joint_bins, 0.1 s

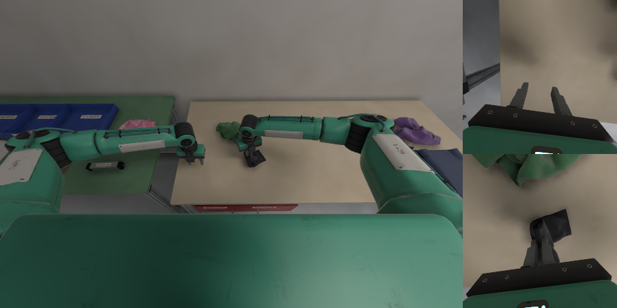R joints 69 25 -98 92 67 -78 54, 557 -89 879, 2 -9 -100, 30 -95 9, 10. L joints 66 43 -94 110 65 -77 71, 490 171 902, 0 -1 -100, -1 -100 1, 49. Torso joints 771. Base. Head 0 57. Camera 126 1 1548, 54 0 -84, 0 -100 0

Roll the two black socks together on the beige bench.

127 123 127 127 126 125 135 12 128 128 128 128 128 128 128 113 128 128 128 128 128 128
